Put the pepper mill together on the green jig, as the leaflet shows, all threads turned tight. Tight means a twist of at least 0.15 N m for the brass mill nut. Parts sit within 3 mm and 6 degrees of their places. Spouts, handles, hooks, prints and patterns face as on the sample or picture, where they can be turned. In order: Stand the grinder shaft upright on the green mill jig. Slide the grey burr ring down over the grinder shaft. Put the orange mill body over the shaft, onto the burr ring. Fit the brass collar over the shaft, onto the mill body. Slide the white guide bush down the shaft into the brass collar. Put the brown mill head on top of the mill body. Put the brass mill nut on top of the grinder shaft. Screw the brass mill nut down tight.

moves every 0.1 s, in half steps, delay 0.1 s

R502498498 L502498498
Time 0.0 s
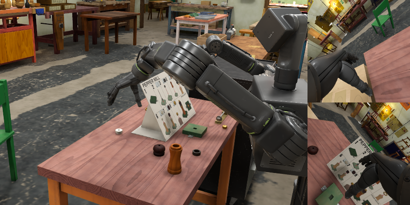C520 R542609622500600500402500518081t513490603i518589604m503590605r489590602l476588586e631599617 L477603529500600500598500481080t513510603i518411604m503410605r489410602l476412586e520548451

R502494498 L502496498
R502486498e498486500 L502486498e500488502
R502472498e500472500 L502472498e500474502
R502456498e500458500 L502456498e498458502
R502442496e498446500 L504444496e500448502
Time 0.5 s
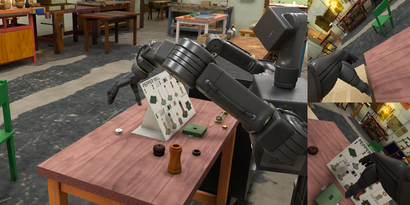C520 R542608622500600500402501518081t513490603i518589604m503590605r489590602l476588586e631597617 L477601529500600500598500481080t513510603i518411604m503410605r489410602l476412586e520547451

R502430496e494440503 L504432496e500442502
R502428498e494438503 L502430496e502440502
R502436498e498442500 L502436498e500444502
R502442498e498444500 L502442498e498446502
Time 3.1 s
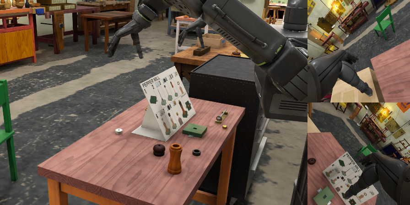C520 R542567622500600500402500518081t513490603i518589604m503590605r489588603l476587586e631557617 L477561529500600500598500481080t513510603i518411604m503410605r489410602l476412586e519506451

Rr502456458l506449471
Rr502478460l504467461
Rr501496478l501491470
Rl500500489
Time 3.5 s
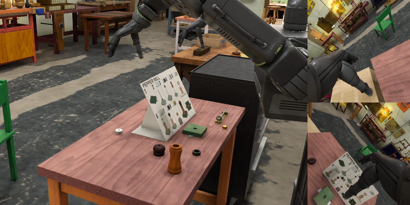C520 R542567622500600500402500518081t513490603i520589604m505590605r491533564l482532564e631557617 L477561529500600500598500481080t513510603i518411604m503410605r489410602l476412586e519506451

Rt500501500i500497501m500499500r500500497l500501495
R508504501t500506501i500491501m500493500
R515512508t500511501i500486501m500488500r500500499
R531528525500502500500t500515501i500488500m500488500e527528485
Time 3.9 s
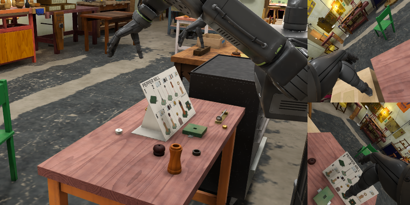C520 R542568622500600500402500518081t513491604i520585605m505588605r492534556l482533551e631557616 L477561529500600500598500481080t513510603i518411604m503410605r489410602l476412586e519506451

R549544543500504500500t500513500i500490500m500488500
R569556563498508500500t500512500i500489500m500488500
R583562578498508500500t500513500i500489500m500488500
R594554586498508500500t500512500i500489500m500488500
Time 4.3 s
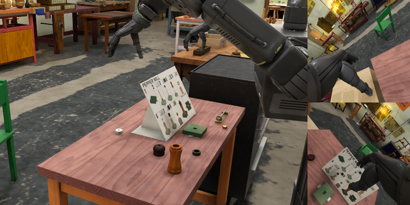C520 R548574629500600499402500520051t513507604i520570606m505572605r492534555l482533550e637562613 L477561529500600500598500481080t513510603i518411604m503410605r489410602l476412586e519506451

R598542592498508500500t500507499i500497499m500497499e550528462
R603530596500510500500t500499500i500499500m500499500
R605522597500510500500t500502500i500498500m500496500
R601534596500510500500t501512498i499492499m500493499r500500499l501500499
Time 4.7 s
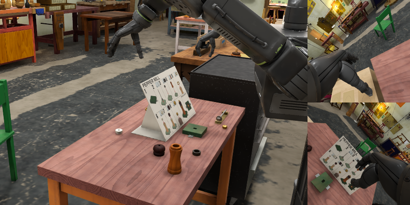C520 R565582645499600498403500525034t513517604i520562605m505564605r492534555l482533550e646568606 L477561529500600500598500481080t513510603i518411604m503410605r489410602l476412586e519506451

R594552588498510500500t500499500i500499500m500499500r500500499l501500500
R580582574498508500500t500502500i500499500m500499500r500500501e516520480
R565606557500508500500t499497501i501502501r500500501e514524480
R549624543500508500500e510532479
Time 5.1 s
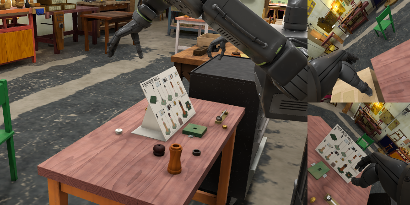C520 R578589658499600496404500529026t513520604i519558605m505560605r492534555l482533550e648571603 L477560529500600500598500481080t513510603i518411604m503410605r489410602l476412586e519506451

R540634534500510500500e504536481
R533636529500510500500e494546483
R533638527500510500500e482560484
R531640525500508500500e474564485
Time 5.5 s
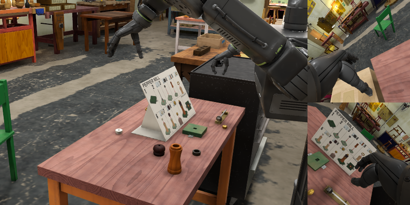C520 R585610665498600495406500534026t512520604i520559606m505559605r492534556l482533550e649576600 L477560529500600500598500481080t513510603i518411604m503410605r489410602l476412586e519507451

R529640525500508500500e469558491
R529640525500508500500
R531638525498508500500
R535630528500508500500
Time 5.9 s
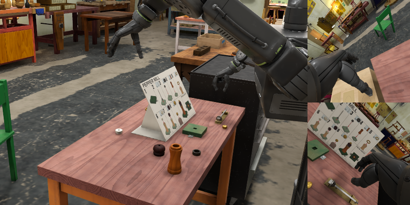C520 R590633670498600495408500538026t512520605i520559606m505559605r492534556l482533550e645586598 L477561529500600500598500481080t513510603i518411604m503410605r489410602l476412586e519507451

R540618532500508500500
R538592532500506500500
R531564527
R520534516
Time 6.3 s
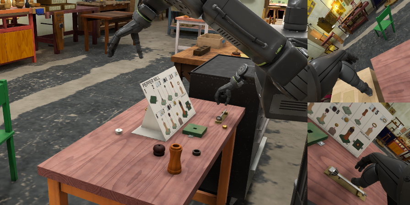C520 R595653675497600494409500542026t512520605i520559606m505559605r492534556l482533550e636592600 L477560529500600500598500481080t513510603i518411604m503410605r489410602l476412586e519507451

R511514507502502500500
hold
hold
hold
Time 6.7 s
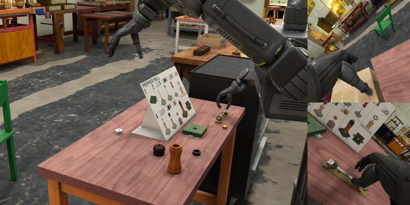C520 R598658677497600494410500543026t512520605i520559606m505559605r492534556l482533550e632593602 L477561529500600500598500481080t513510603i518411604m503410605r489410602l476412586e519507450

R502498498
R500500498
R498510496498500500500
R497522494
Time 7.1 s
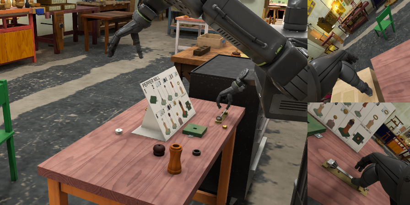C520 R598658677497600494410500543026t512520605i520559606m505559605r492534556l482533550e632593602 L477560529500600500598500481080t513510603i518411604m503410605r489410602l476412586e519507451

R497538492
R497546494t500504500i500494499m500497500
R497542494t500506500i500493499m500496500
R499530494i500494500m500496500
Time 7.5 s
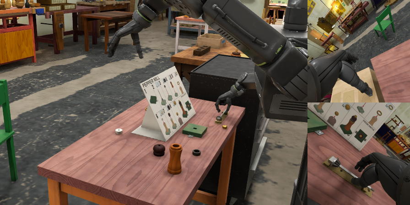C520 R597664677497600493410500543022t512522605i520556605m505557605r492534556l482533550e628594603 L477560529500600500598500481080t513510603i518411604m503410605r489410602l476412586e519507451

R500516496t500504500i500496500m500495500
R502506496t500504500i500496500m500495500
Rt500504500i500495500m500495500
Rt500505500i500495500m500495500
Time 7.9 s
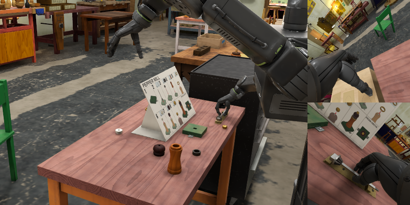C520 R597668677497600493410500543010t513528605i520550605m505551605r492534556l482533550e624595604 L477560529500600500598500481080t513510603i518411604m503410605r489410602l476412586e519507451

Rt500505500i500495500m500495500
Rt500505500i500494500m500495500
Rt500500499i499499500m500495500
Rt500504499i499497499m500499500
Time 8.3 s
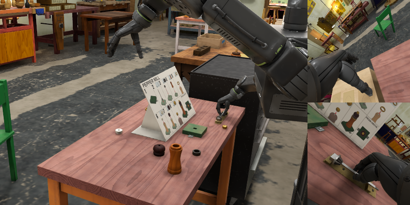C520 R597668677497600493410500543003t513531605i521546606m505546606r492534556l482533550e624595604 L477560529500600500598500481080t513510603i518411604m503410605r489410602l476412586e519507451

Rt501513495i498495497m500497497r500500498l500500499
Rt502521492i498491496m499494496l500500498
Rt503523490i497490495m499491495r500500497
Rt503521491l501500498
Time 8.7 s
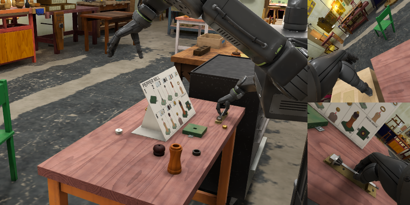C520 R597668677497600493410500543001t512532604i520545605m505546605r492534554l482533549e624595604 L477560529500600500598500481080t513510603i518411604m503410605r489410602l476412586e519507451

Rr500500498l501500498
Ri498489496r500500498
Rr500500498l500500498
hold
R504494496r500500498l500500498
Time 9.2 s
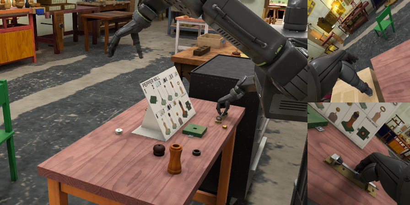C520 R597668677497600493410500543000t512533604i519545606m504546605r492534551l483533546e624595604 L477560529500600500598500481080t513510603i518411604m503410605r489410602l476412586e519507451

hold
hold
Rr500501498l500501499
hold
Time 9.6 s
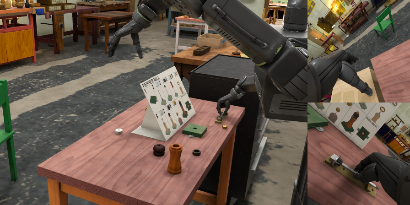C520 R597667677497600493410500543000t512533604i519545606m504546605r492534549l482534544e625595604 L477560529500600500598500481080t513510603i518411604m503410605r489410602l476412586e519507451

hold
R500494496504500498500
R499490494510500495500r499501499l500501499
R499482490519500490500
R498476486529500487500
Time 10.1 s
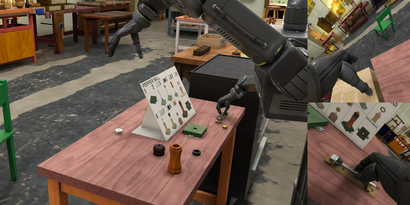C520 R597667677498600495410500543000t512533604i519545606m504546605r492534548l482534544e626595603 L477561529500600500598500481080t513510603i518411604m503410605r489410602l476412586e519507451

R496468482536500484500
R494464479542500481500e579494451
R491464475544500481500
R487464473544500481500
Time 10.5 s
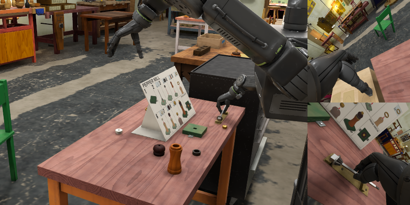C520 R597663675508599512410501543000t512533604i519545606m504546605r491535547l482535543e638596595 L477560529500600500598500481080t513510603i518411604m503410605r489410602l476412586e519507451

R487466471546498481500
R485468471546498481500
R485470469546498481500
R487472469546500481500t502520492m500491495r500501500
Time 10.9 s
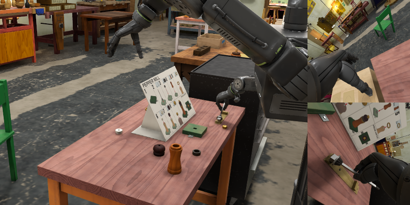C520 R595657672520590539410501543000t512533604i519545606m504546605r491535547l482535543e648598584 L477560529500600500598500481080t513510603i518411604m503410605r489410602l476412586e519507451

R486474467546500479500
R486478467546500479500
R486480467548500477500
R486484465548500477500
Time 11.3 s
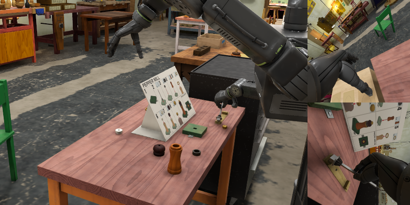C520 R593654668528577558410500543000t512533604i519545606m505546605r491536547l482535543e646606575 L477560529500600500598500481080t513510603i518411604m503410605r489410602l476412586e519507451

R486486463546500477500
R486486463546500479500
R486482463546500479500
R484476464546500479500
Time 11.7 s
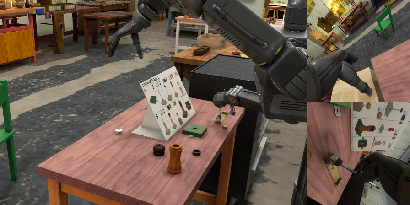C520 R591651663536556575410500543000t512533604i519545606m505546605r491536547l482535543e638616561 L477560529500600500598500481080t513510603i518411604m503410605r489410602l476412586e519507451

R482466464546498477500
R476458466546494479500
R466460480538484484500e463514460
R451468495529470489500
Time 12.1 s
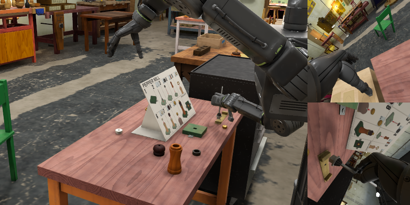C520 R588645659540531586409500542000t512532604i519545606m505546605r491536547l482535543e627623546 L477560529500600500598500481080t513510603i518411604m503410605r489410602l476412586e519507451

R445480510517460494500
R440488519510454499500
R438494521504450502500
R438496519502448502500
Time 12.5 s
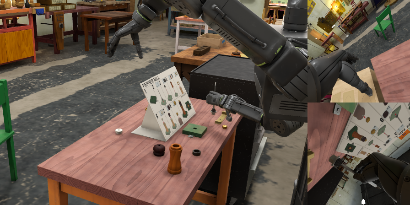C520 R579641659524517595403499525000t512533604i519545606m505546605r491536547l482535543e629622549 L477560529500600500598500481080t513510603i518411604m503410605r489410602l476412586e519507451

R439496509502448500500
R441494496502448500500
R446492480502448502500
R450492467500448502500
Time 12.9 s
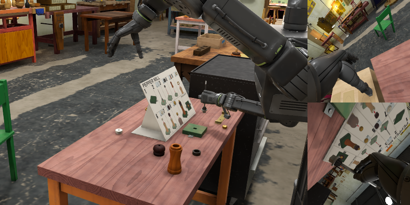C520 R568640662497515599400499497000t512533604i519545606m505546605r491536547l482535543e637617562 L477561529500600500598500481080t513510603i518411604m503410605r489410602l476412586e519507451

R459494454500448502500
R470494445500448500500
R483494439502450500500
R497494434502448500500
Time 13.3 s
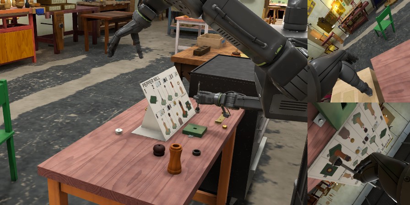C520 R559639656469514594405498469000t512533604i519545606m505546605r491536547l482535543e643611569 L477561529500600500598500481080t513510603i518411604m503410605r489410602l476412586e519507451

R511494432502448502500
R521496429502448502500
R523498431502448502500
R521502433502448502500
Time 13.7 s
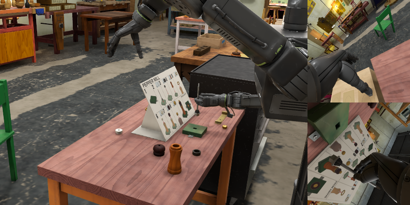C520 R559639643441513580419499441000t512533604i519545606m505546605r491536547l482535543e651604572 L477560529500600500598500481080t513510603i518411604m503410605r489410602l476412586e519507451

R511508436500450502500
R502514441502450500500
R490520449502452500500
R483522458502456500500
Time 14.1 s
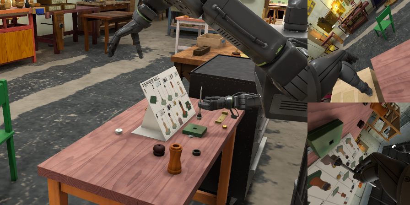C520 R560640634424512564436499423000t512533604i519545606m505546605r491536547l482535543e652601575 L477560529500600500598500481080t513510603i518411604m503410605r489410602l476412586e519507451

R482520468500464500500
R486514479500474500500
R493508487
hold
